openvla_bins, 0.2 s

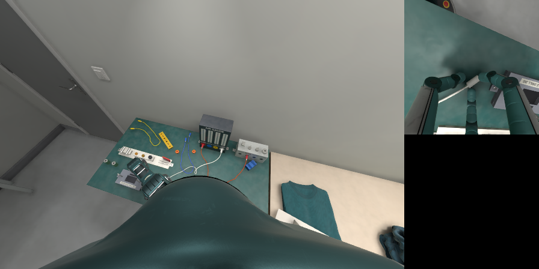R -312 333 852, -15 62 77, -88 -44 18, 31, tips 0 -23 152, 21 12 152, -21 12 152. Base. Camera 1713, 0 -55 -83

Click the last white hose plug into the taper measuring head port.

128 130 132 128 129 128 42 128 130 128 129 129 128 129 127 128 128 128 128
